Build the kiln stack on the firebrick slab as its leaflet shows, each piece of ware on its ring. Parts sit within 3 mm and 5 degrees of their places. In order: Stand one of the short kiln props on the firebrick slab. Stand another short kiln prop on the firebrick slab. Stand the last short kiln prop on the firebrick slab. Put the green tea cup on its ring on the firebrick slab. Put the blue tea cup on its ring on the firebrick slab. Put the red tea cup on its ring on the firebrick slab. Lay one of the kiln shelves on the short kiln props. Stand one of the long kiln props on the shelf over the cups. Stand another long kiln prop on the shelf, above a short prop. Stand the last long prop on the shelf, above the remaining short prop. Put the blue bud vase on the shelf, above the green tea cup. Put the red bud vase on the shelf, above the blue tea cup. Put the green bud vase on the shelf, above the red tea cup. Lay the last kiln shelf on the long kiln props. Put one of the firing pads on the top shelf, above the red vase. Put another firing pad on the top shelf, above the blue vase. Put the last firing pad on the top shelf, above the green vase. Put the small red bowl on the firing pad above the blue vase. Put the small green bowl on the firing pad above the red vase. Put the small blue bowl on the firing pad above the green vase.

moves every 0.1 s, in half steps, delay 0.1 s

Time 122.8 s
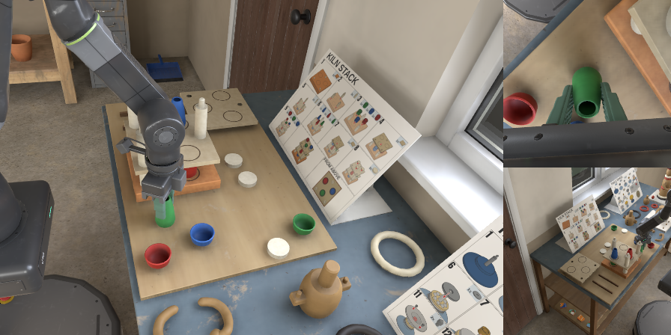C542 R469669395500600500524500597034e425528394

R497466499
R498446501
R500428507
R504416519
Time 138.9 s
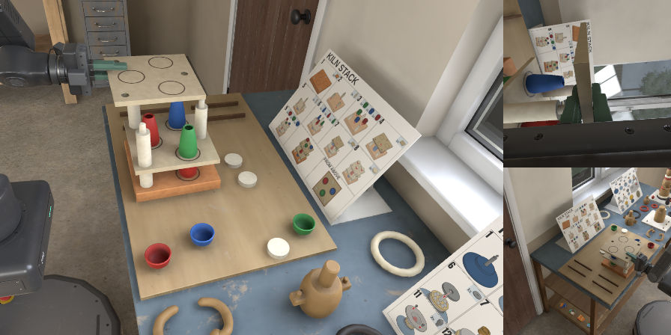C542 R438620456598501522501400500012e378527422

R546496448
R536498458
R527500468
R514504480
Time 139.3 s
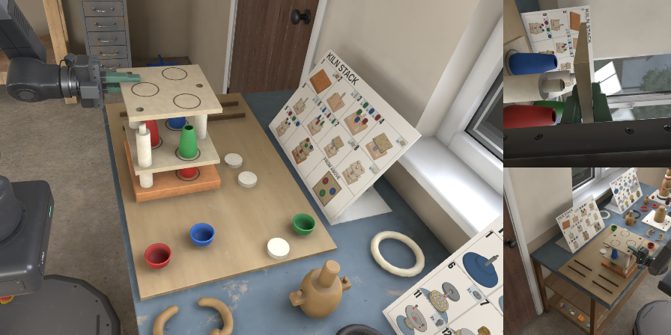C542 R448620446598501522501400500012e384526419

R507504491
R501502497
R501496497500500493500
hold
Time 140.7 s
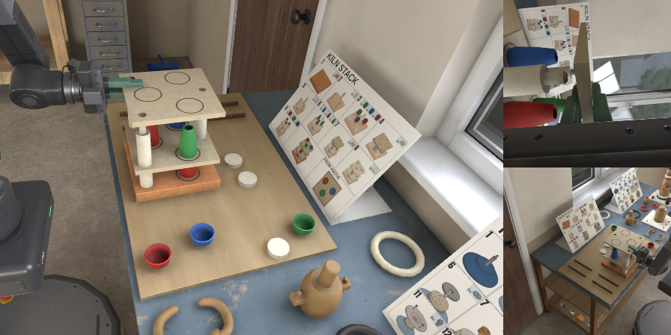C542 R449621444598500521500400500012e385528423

R499498498
R499500498497502495500
R499504498
R501508497
R501510497
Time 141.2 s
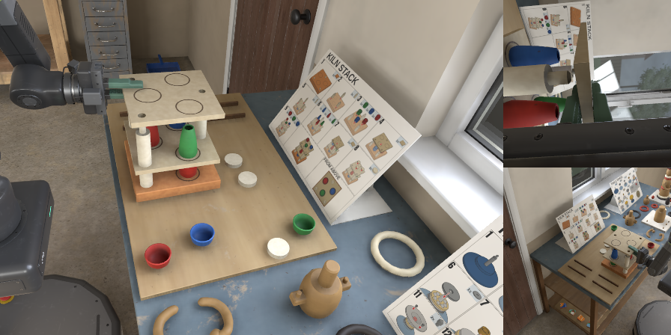C542 R449623444598500520500400501012e385529425

R501508497
R498508497
R499510498
R501510497
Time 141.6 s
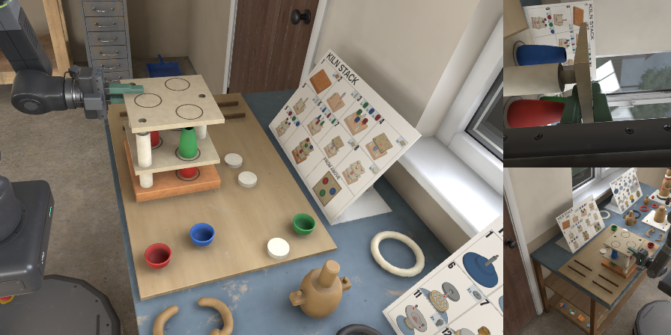C542 R449626444598500521500400501012e386531430

R501508497
R500506496
R499504498
R499500498
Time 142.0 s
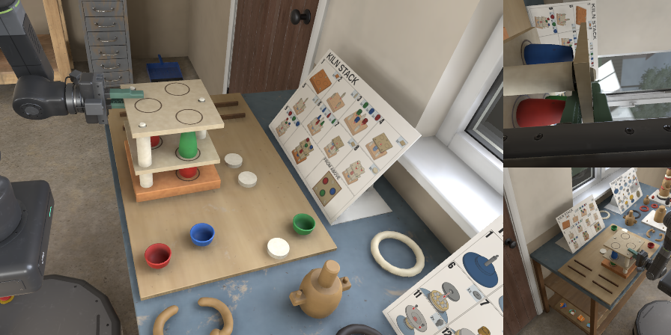C542 R449629444598500521500400501012e387535435

R499500498500500500518
hold
R501500497
hold
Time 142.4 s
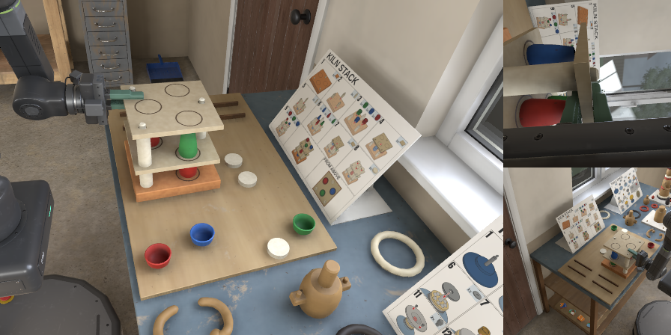C542 R449630444598501521501400500012e387535435

hold
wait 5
R501500497
R501502497
hold
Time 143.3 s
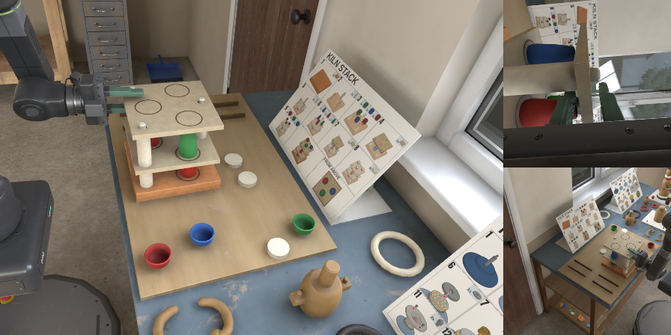C542 R449630444598500521500400501030e387535436

hold
hold
R491498496
R480498493
R464498491
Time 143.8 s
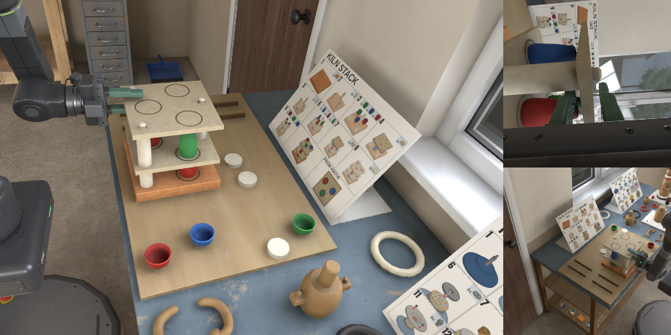C542 R448630444598500521500400501030e386536437

R453500488
R447500485
R448498487
R462492490
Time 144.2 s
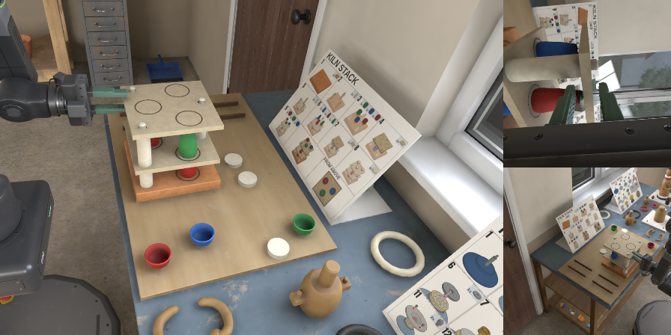C542 R439630442598500521500400501030e378536437

R478484494503500501500
R491466496513498502500
R496448498524496505500
R498436497528492509500
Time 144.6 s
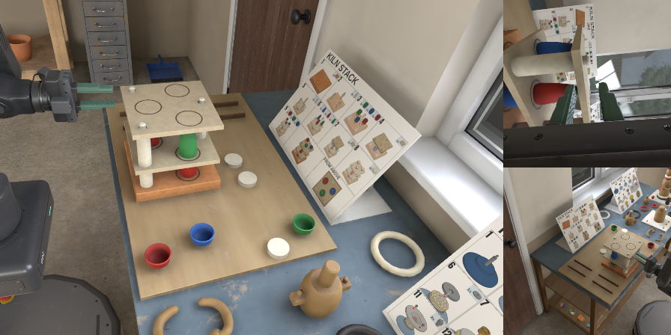C542 R432626441598500521500400497030e373532430

R499432498531488510500
R503432498532488511500
R512434493530486512500
R530436480528486512500
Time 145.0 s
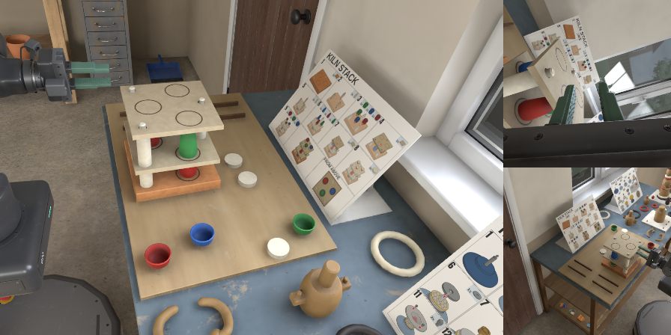C542 R432612441596501528509404475030e376520401

R549442464522488510500
R567460451510492508500
R579478442494494506500
R585496439482498506500
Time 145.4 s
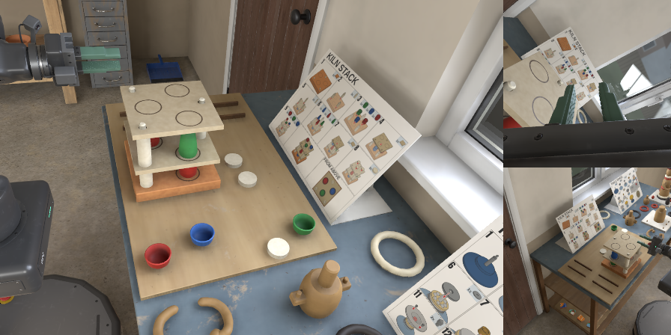C542 R442600434593504537519410461030e378517365

R585512439474502506500
R582526447468504509500
R579536453466502513500
R572542460465498516500
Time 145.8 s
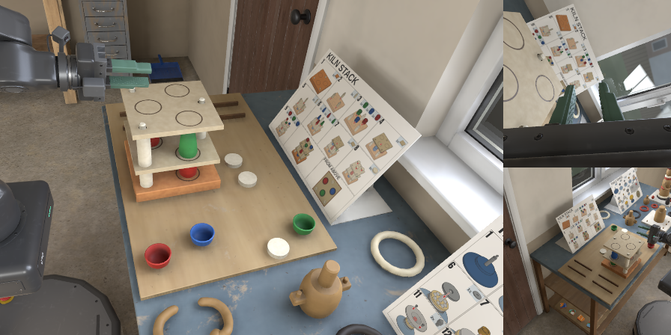C542 R460601421592515536524406477030e367519357

R566548466466496518535
R563550470467496519500
R562550471470494520500
R557548471471490522500
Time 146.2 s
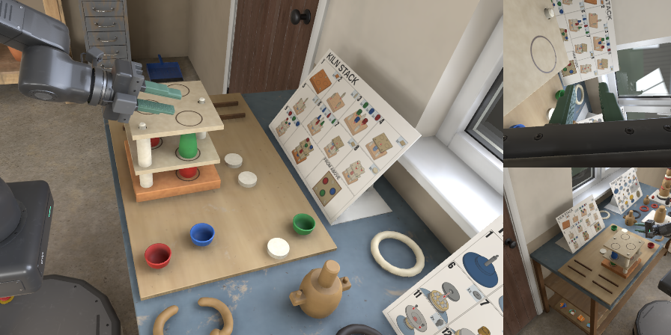C542 R474611413588534532536407501030e370517368

R554548470472488523500
R553546471475488524500
R551544472476486523500
R551542472476484523500
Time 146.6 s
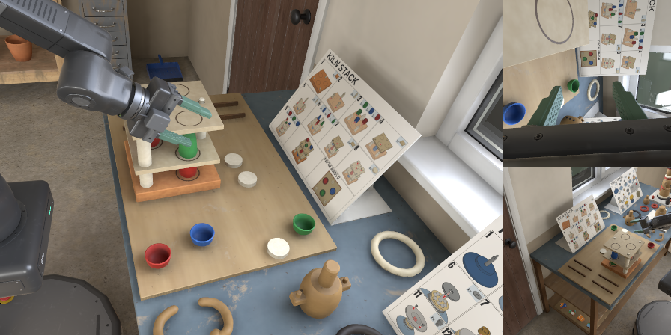C542 R486621407578555531550417524065e382517377

R548542472478484522500
R547542473478484522500
R547540473478482522500
R545538474478480522500
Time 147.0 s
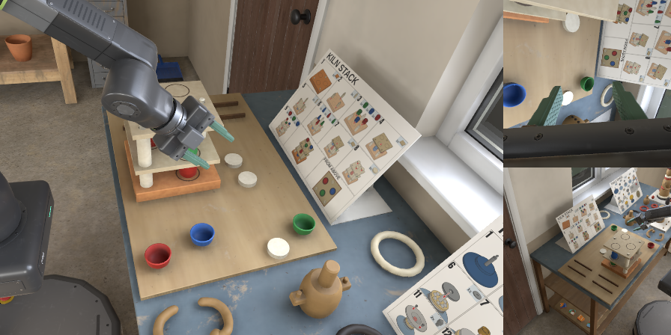C542 R497630402563572529559432543065e398518381

R543536475481480523500
R541536476481480523500
R541534476480480521500
R540534474480480521500
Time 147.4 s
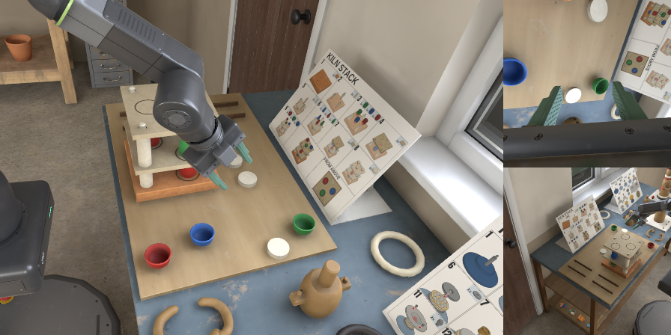C542 R507638396544586525561451562065e414523383

R540534474480480521500
R540534474480480521500
R542534473480480521500
R552540470478482522500
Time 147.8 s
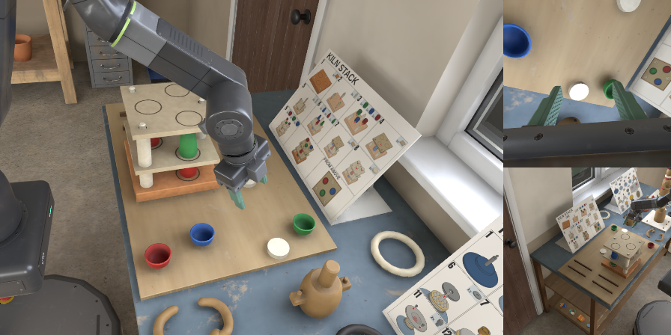C542 R516646390526595517557471577065e431530384

R560548464478484522500
R560560464482486520500
R553568469487490517500
R536568479491496512500
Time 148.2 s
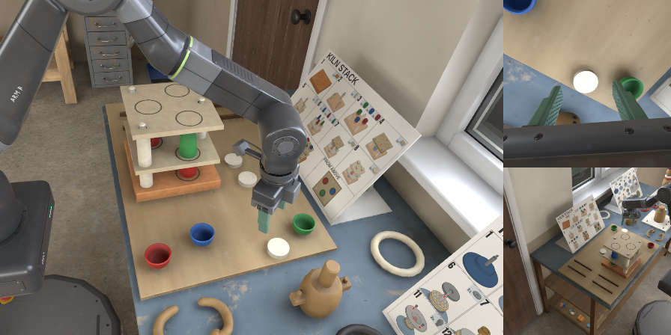C542 R529657383507600504549493587065e450544386

R519560489495498508500
R505542497498500504500
R500526500
R498512501500500500500
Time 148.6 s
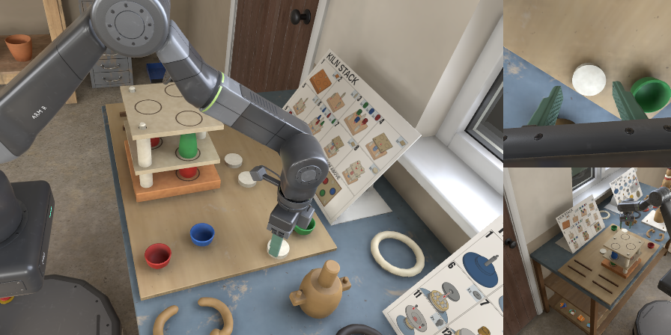C542 R535670380499600500547500588065e461555386

hold
hold
hold
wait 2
R495498503
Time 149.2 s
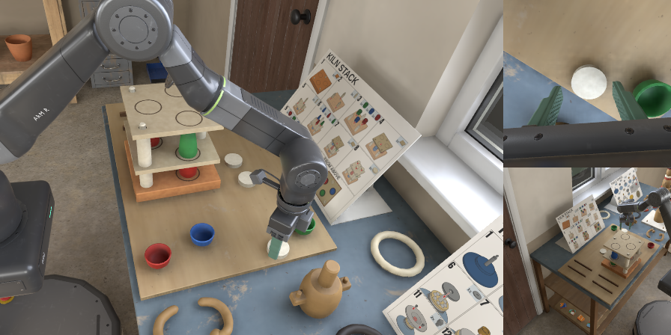C542 R535672380499600500547500588065e462556387

hold
hold
hold
R498504501
R499510503
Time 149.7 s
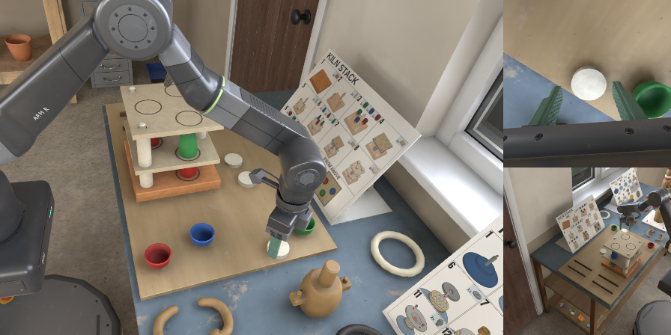C542 R534672380499600500547500588065e462556387

R498516504
R498520504
R499518503
R500510500
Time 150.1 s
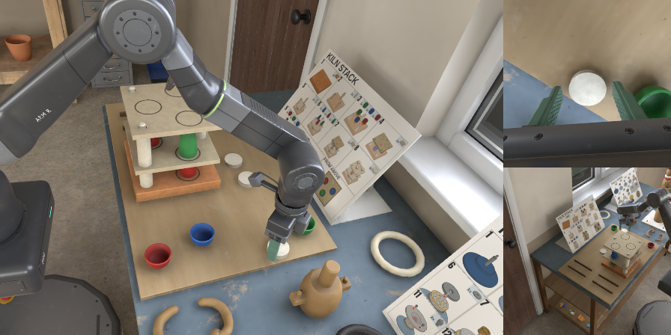C542 R534676381499600500547500588065e463558387

R497504499
R497500499
hold
R498498501500500500480
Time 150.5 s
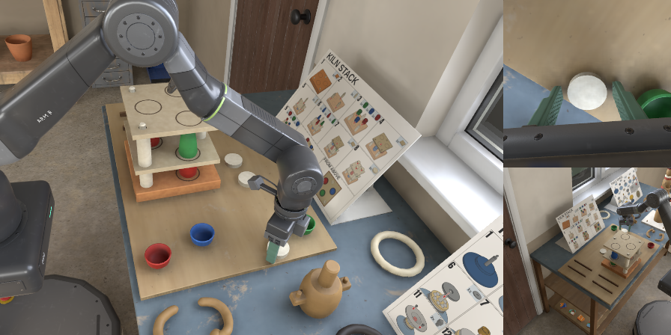C542 R534677381499600500547500588065e464558387

hold
hold
hold
hold
hold
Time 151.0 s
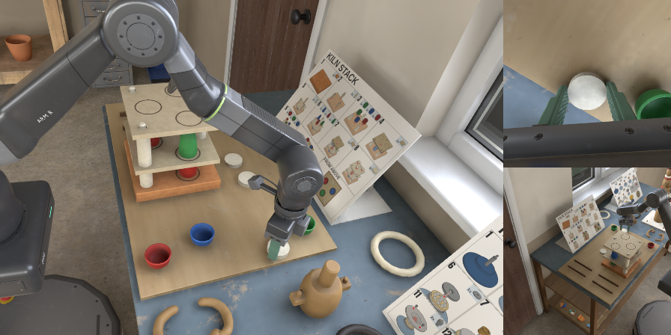C542 R534677381499600500547500588049e464558387

R499496498500500500495
R499486498
R498472501
R498446501
R498424501
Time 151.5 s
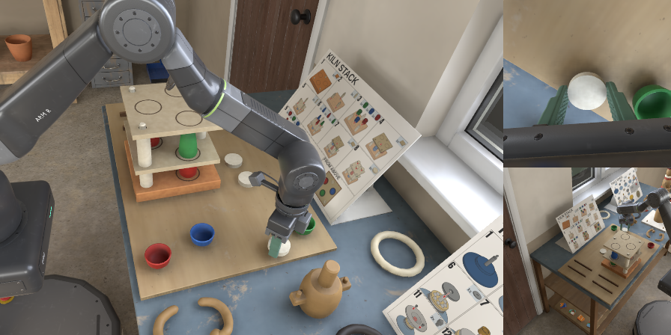C542 R534673381499600500547500588048e463557387

R497404499
R494396501
R484394509
R472402519
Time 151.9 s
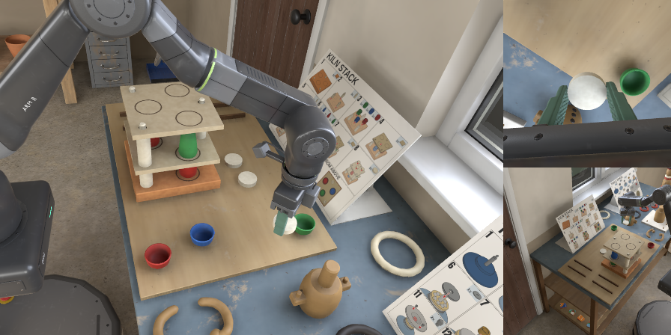C542 R534652381499600500547500588048e455548386

R450416534
R431432545
R420450554
R415462557
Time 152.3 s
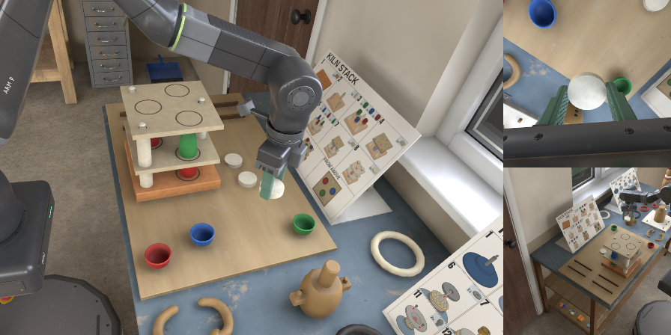C542 R522636389500600500547500588048e441537388

R412470559
R412472559
R411472557
R411472557
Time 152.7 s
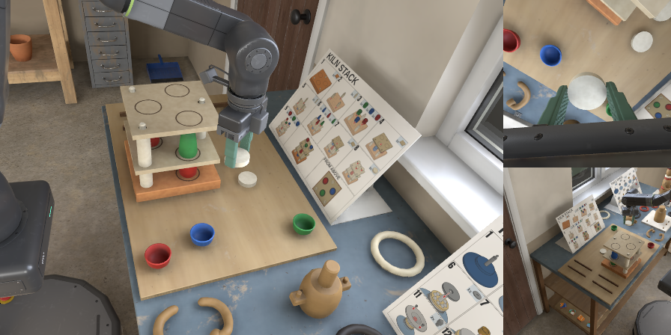C542 R503629402500600500547500588048e424528391

R412472559
R412472559
R412472559
R412472559
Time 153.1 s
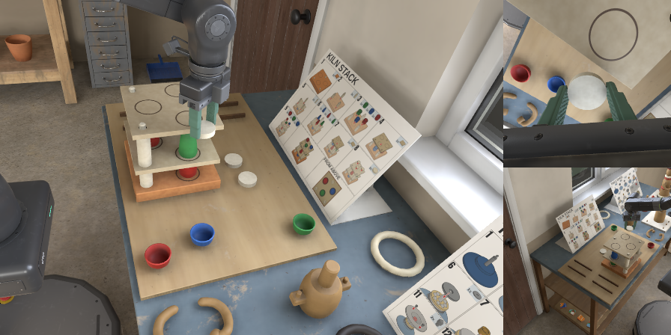C542 R484623415500600500547501588048e408522391

R411474557
R411478557
R415486557
R422498553
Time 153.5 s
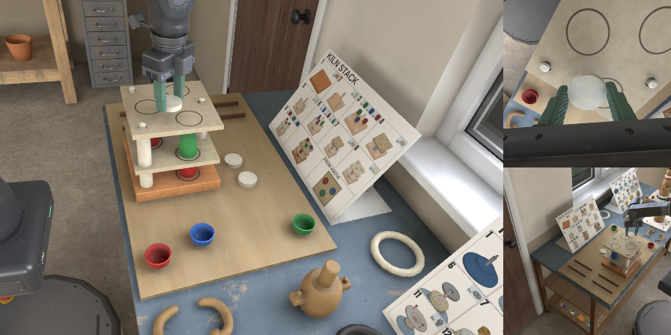C542 R465618428500600500547501588048e394518388

R440516540
R461532528
R480532514
R495524503502500499500
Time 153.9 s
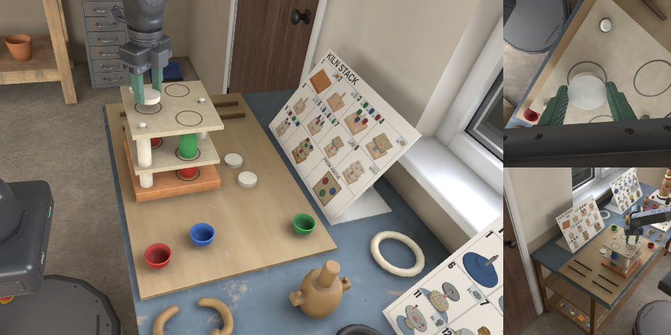C542 R453623436499600500547501588048e390518387

R499512498
hold
R500500500
hold
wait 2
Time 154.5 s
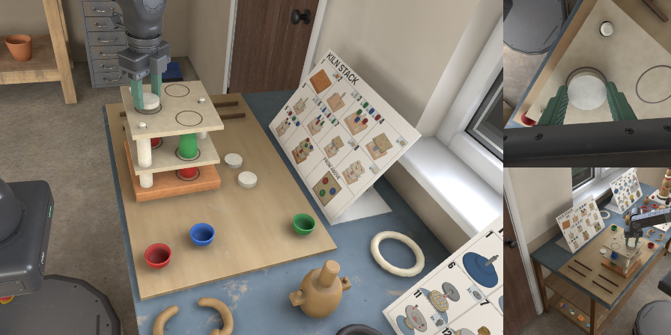C542 R453625436500600500547500588048e390518388

R501498497
hold
R502500499
hold
hold
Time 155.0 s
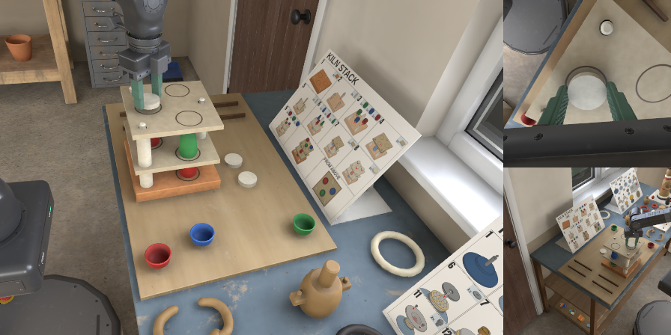C542 R453625436500600500547500588048e391518388

R499498498
R499502498
R498508497
R498510497
R498508497
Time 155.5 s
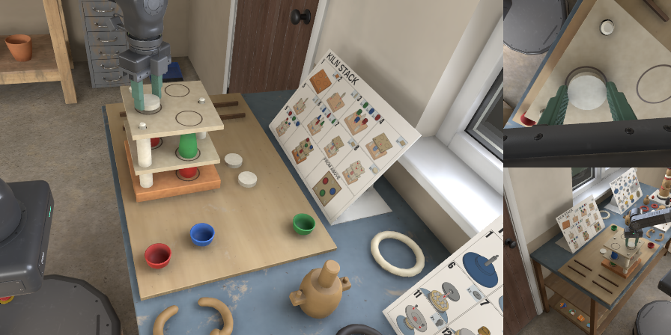C542 R453626436500600500547500588048e391518389

R499506498500500500514
hold
hold
hold
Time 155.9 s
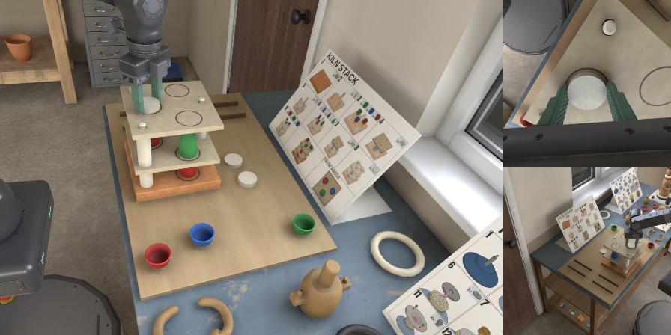C542 R453628436500600500547500588048e391518389

hold
hold
R500492500
R502480499
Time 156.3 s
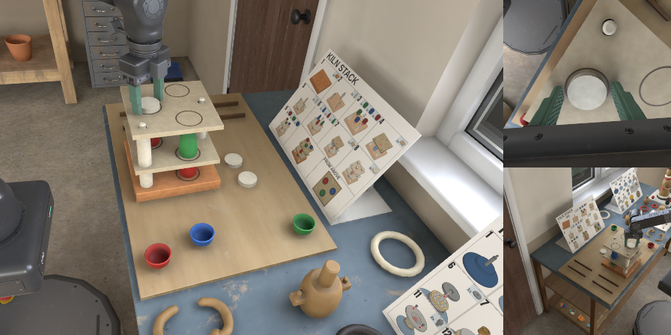C542 R453628436500600500547500588062e391518389

R516470504500504500500
R545464513500512500500
R572470523500520500500
R592480527500530500500
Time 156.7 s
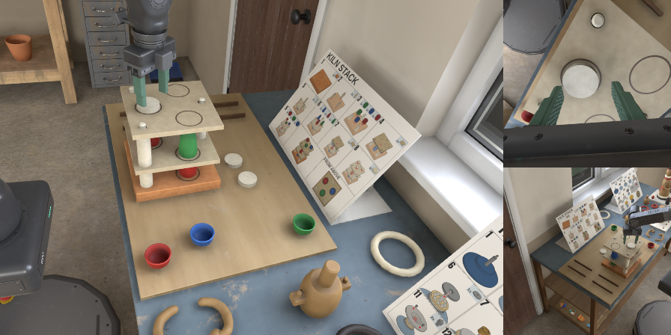C542 R458622437500600500551500586062e392518390

R602490531500536500500
R604498531500538500500
R604504531500538500503
R602510531500538500500
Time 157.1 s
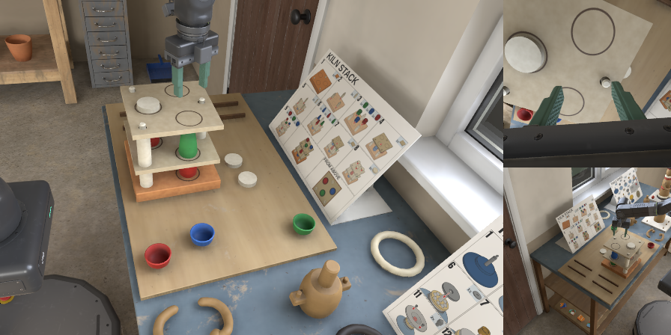C542 R479619444499600500571501571062e407523400

R596522529501538497500
R587540525501534497500
R565562520500526500500
R537584511500516500500
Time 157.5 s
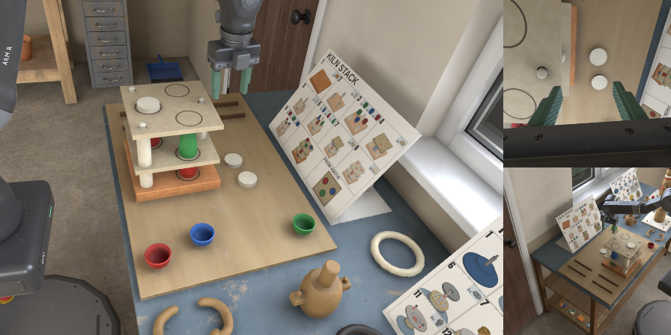C542 R501624450499600500588501548065e424533411

R514598504501506497500
R502604499
R499606498
R499606498
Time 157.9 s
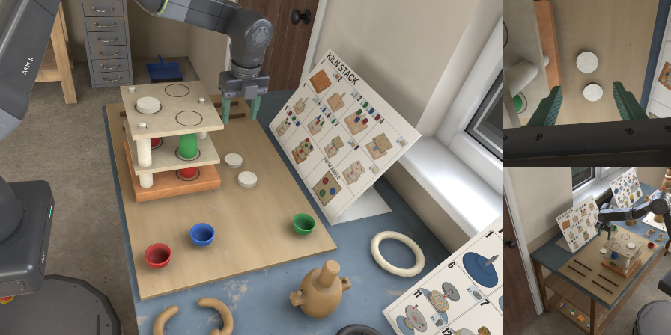C542 R506645452499600500591501542065e434541417

R499596498
R497580499
R497558499
R499536498
